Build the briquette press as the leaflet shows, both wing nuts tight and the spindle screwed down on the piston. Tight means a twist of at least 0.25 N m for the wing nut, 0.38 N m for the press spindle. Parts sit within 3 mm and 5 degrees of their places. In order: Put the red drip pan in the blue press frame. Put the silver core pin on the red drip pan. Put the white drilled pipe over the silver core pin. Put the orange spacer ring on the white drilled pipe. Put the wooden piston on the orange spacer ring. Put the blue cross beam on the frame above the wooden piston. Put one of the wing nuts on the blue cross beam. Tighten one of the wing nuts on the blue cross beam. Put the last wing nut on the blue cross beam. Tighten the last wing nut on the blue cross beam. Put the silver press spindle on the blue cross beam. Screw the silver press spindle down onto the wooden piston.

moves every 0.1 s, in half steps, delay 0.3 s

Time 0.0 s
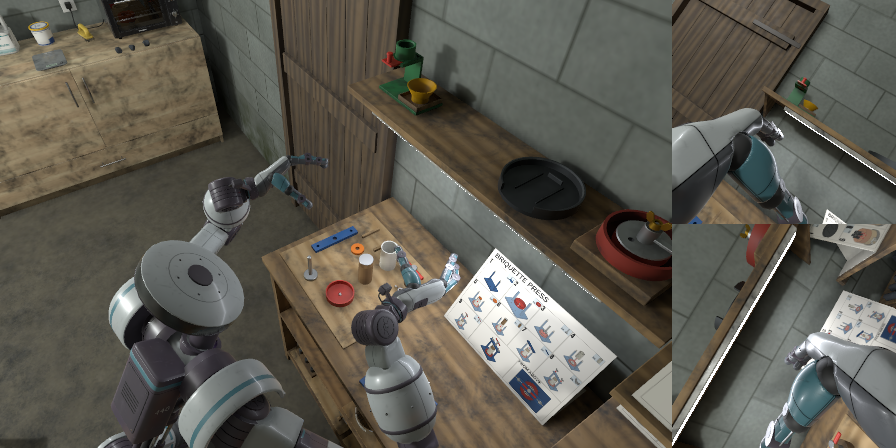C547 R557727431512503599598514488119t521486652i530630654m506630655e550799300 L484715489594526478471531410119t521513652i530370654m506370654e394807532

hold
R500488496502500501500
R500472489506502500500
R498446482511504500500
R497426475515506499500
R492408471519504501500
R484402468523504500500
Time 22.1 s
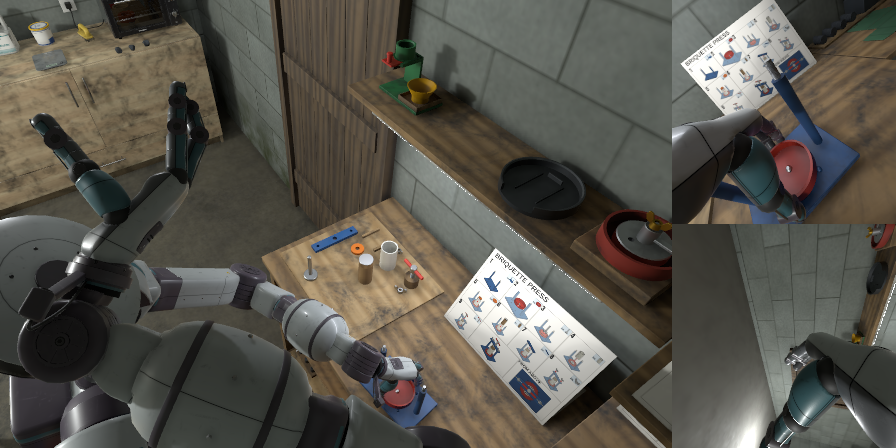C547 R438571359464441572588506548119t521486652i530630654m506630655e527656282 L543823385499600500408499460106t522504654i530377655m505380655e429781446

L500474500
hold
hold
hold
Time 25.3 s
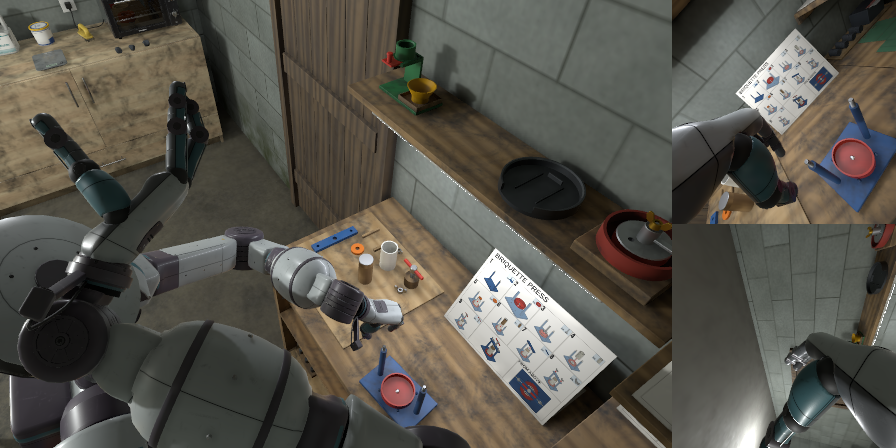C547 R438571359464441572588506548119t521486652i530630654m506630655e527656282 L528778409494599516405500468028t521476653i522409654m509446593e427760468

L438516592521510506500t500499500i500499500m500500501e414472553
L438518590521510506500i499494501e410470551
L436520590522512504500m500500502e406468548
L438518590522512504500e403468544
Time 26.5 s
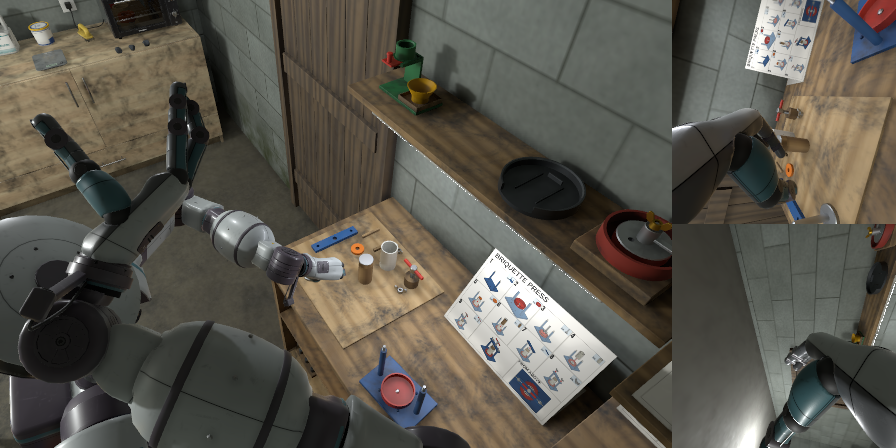C547 R438571359464441572588506548119t521486652i530630654m506630655e527656282 L490787466495580559400500491025t521474653i522410655m509446593e372741497

L464528555
L481532528
L495526510
L502512502
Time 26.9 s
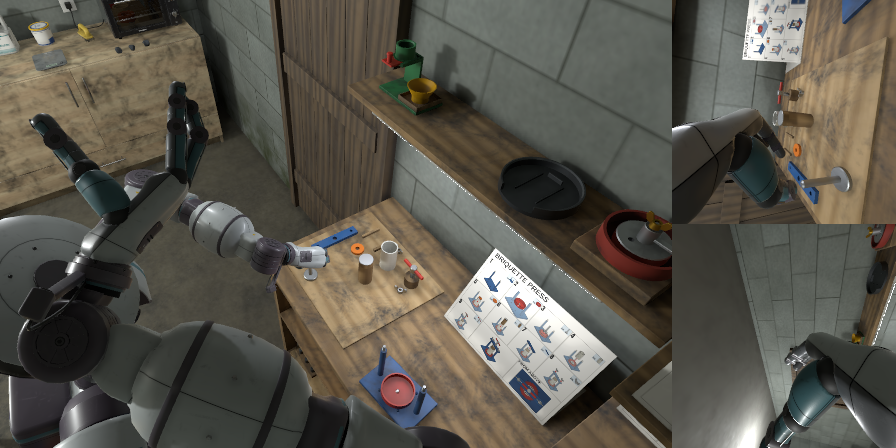C547 R438571359464441572588505548119t521486652i530630654m506630655e527656282 L479790482498574567400500496025t521474653i522410655m509446593e352732498

hold
hold
hold
L500510504t500497500i500503500
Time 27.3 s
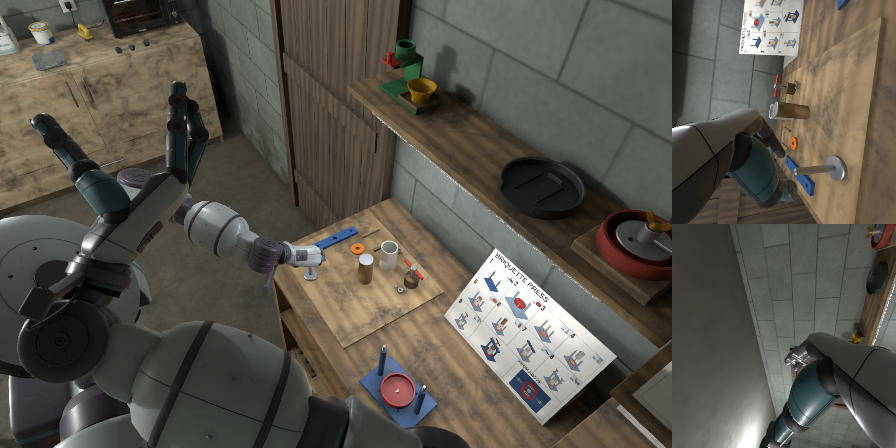C547 R438571359464441572588506548119t521486652i530630654m506630655e527656282 L476795487498573568400501497025t521474653i522410655m509446593e349731498

L501518508t500495500i501504500
L503526510i501504500
L503524512t500496500i501504500
L501524512500502500500t500497500i500504500
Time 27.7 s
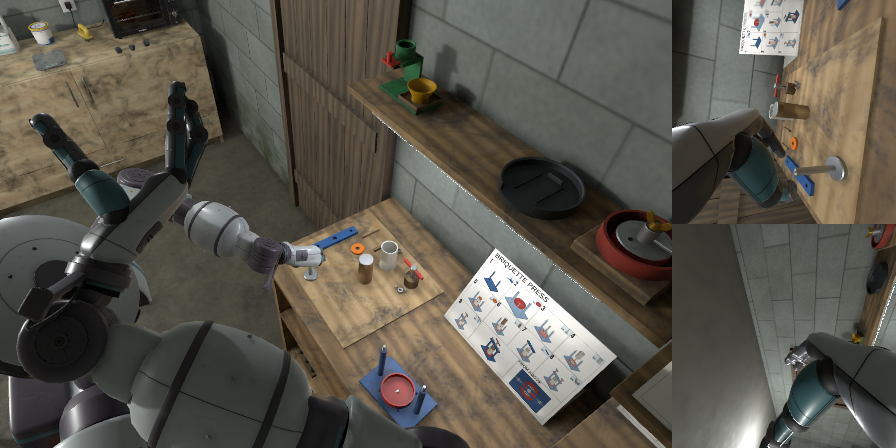C547 R438571359464441572588505548119t521486652i530630654m506630655e527656282 L476796488498573568400501497025t521473653i522411655m509446593e349732498

L501522512t500497500i500504500e500496502
L499524512t500497500i500504500
L501522510t499497500i500504500
L499514506t499497500i500504500
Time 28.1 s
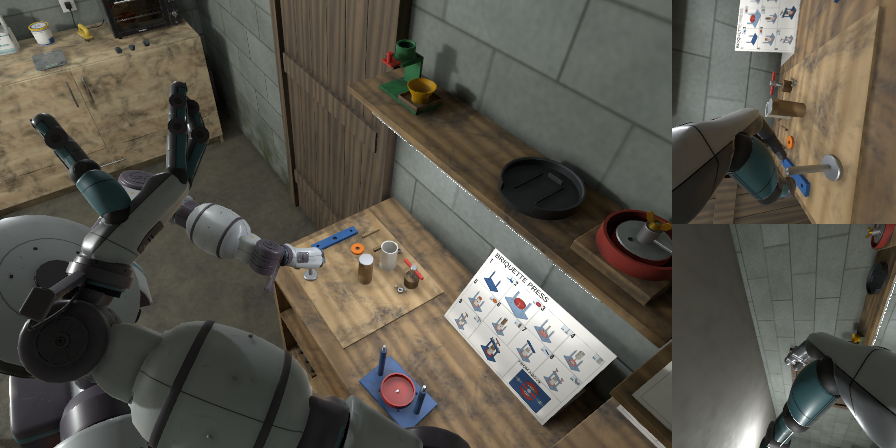C547 R438571359464441572588506548119t521486652i530630654m506630655e527656282 L476801490498573568400500497016t522468653i523416655m509446593e348733498

Lt500497500i501504500
Lt500497500i500504500
L500500500t500496500i500504500
Li500504500
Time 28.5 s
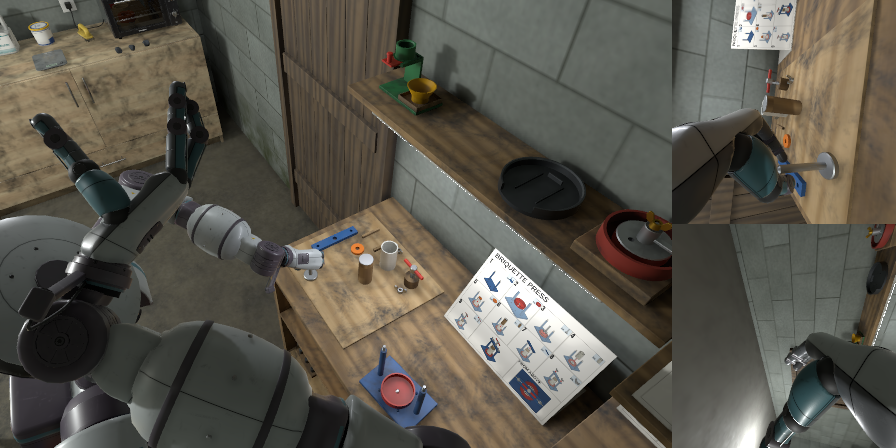C547 R438571359464441572588506548119t521486652i530630654m506630655e527656282 L476805492498573568400500497011t521465653i523420655m509446593e349733498

Lt500496500i500505500
Lt500496500i501505500
Lt500501500i500501500
Lt501496499i501505498m500500499
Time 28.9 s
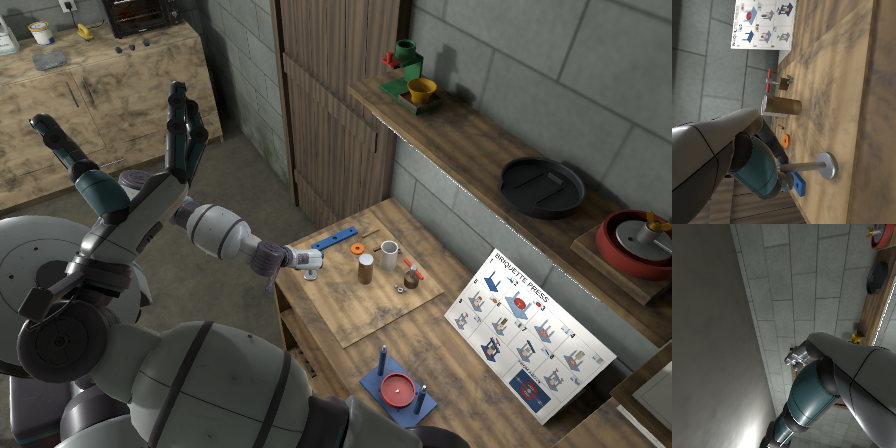C547 R438571359464441572588505548119t521486652i530630654m506630655e527656282 L476805492498573568400500497004t521460653i524426655m509446593e348733498

Lt501490497i502510496m500500496
Lt501486496i502513496
L500490498m500500496
L502470496i502512496m500500496
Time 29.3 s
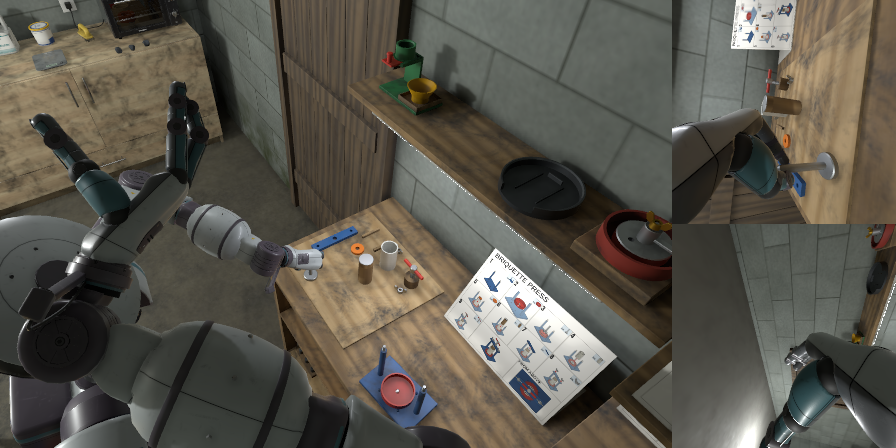C547 R438571359464441572588506548119t521486652i530630654m506630655e527656282 L476805492499573568400500497002t521460653i524428655m509446593e349733498

L512450483502502500500t502487496m500500496
L527440459502504500500m500500496
L541440432500510500500
L549444417500516500500m500500496
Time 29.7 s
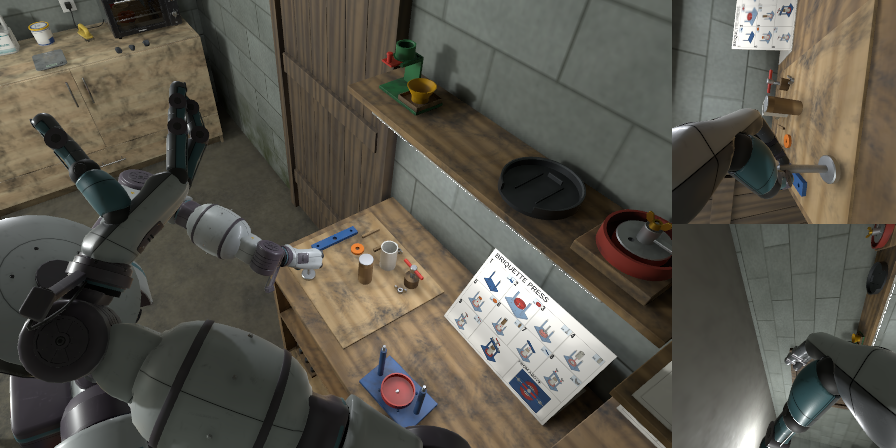C547 R438571359464441572588506548119t521486652i530630654m506630655e527656282 L476803492499573568400500497000t521458653i524430655m509446587e348732498

L554450411500520502500e562516501
L554452407500522502500m500500497e566514501
L554450409500524500500m500499497e568512499
L552452409500526500500e567512497
